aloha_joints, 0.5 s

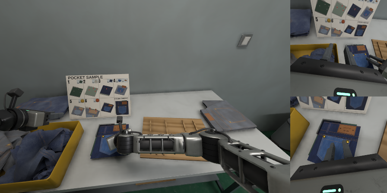R joints 51 12 -85 90 8 -63 -112, 501 68 869, 69 27 -67, 37 -93 0, 24. L joints 40 72 -45 110 62 -41 -162, 539 310 1026, 74 -27 -61, -34 -94 0, 36. Torso joints 470. Base. Camera 127 -16 1361, 81 -15 -57, -18 -98 0
[0.701, 1.255, -0.785, 1.913, 1.074, -0.710, -2.824, 0.33, 0.888, 0.213, -1.482, 1.577, 0.141, -1.098, -1.950, 0.22, 0.470, 0.000, 0.000, 0.000]

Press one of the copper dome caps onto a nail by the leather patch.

[0.701, 1.255, -0.785, 1.913, 1.072, -0.711, -2.823, 0.33, 0.772, 0.397, -1.442, 1.895, -0.011, -1.474, -1.712, 0.22, 0.470, 0.000, 0.000, 0.000]
